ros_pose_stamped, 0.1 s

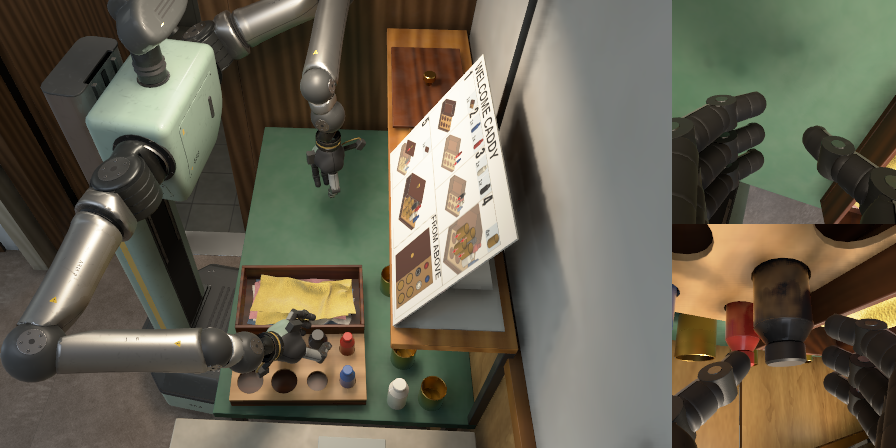R 465 -323 907, 44 59 -67, -80 60 0, 49, tips 0 -33 145, 23 36 146, 0 34 147, -23 36 146. L 414 65 972, 0 0 -100, 50 -87 0, 26, tips 0 22 145, 23 -21 147, 0 -21 147, -23 -21 146. Base. Camera 632 -901 2065, -13 61 -78, 98 20 0
right_pose: {position: {x: 0.4651, y: -0.3227, z: 0.9070}, orientation: {x: -0.409, y: 0.819, z: 0.182, w: 0.360}}
right_gripper: {position: 0.0494}
right_thumb: {thumb_x: 0.0000, thumb_y: -0.0329, thumb_z: 0.1448}
right_index: {index_x: 0.0230, index_y: 0.0357, index_z: 0.1464}
right_middle: {middle_x: 0.0000, middle_y: 0.0342, middle_z: 0.1467}
right_ring: {ring_x: -0.0230, ring_y: 0.0357, ring_z: 0.1465}
left_pose: {position: {x: 0.4137, y: 0.0652, z: 0.9722}, orientation: {x: 0.966, y: 0.257, z: 0.000, w: 0.001}}
left_gripper: {position: 0.0257}
left_thumb: {thumb_x: 0.0000, thumb_y: 0.0223, thumb_z: 0.1449}
left_index: {index_x: 0.0230, index_y: -0.0210, index_z: 0.1466}
left_middle: {middle_x: 0.0000, middle_y: -0.0211, middle_z: 0.1465}
left_ring: {ring_x: -0.0230, ring_y: -0.0210, ring_z: 0.1465}
base: {forward: 0.0000, left: 0.0000, turn_left: 0.000}

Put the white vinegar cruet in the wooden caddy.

right_pose: {position: {x: 0.4641, y: -0.3234, z: 0.9239}, orientation: {x: -0.409, y: 0.819, z: 0.182, w: 0.360}}
right_gripper: {position: 0.0533}
right_thumb: {thumb_x: 0.0000, thumb_y: -0.0365, thumb_z: 0.1448}
right_index: {index_x: 0.0230, index_y: 0.0348, index_z: 0.1464}
right_middle: {middle_x: 0.0000, middle_y: 0.0347, middle_z: 0.1467}
right_ring: {ring_x: -0.0230, ring_y: 0.0347, ring_z: 0.1464}
left_pose: {position: {x: 0.4138, y: 0.0652, z: 0.9723}, orientation: {x: 0.966, y: 0.257, z: 0.000, w: 0.002}}
left_gripper: {position: 0.0260}
left_thumb: {thumb_x: 0.0000, thumb_y: 0.0226, thumb_z: 0.1449}
left_index: {index_x: 0.0230, index_y: -0.0209, index_z: 0.1469}
left_middle: {middle_x: 0.0000, middle_y: -0.0214, middle_z: 0.1466}
left_ring: {ring_x: -0.0230, ring_y: -0.0211, ring_z: 0.1464}
base: {forward: 0.0000, left: 0.0001, turn_left: 0.000}
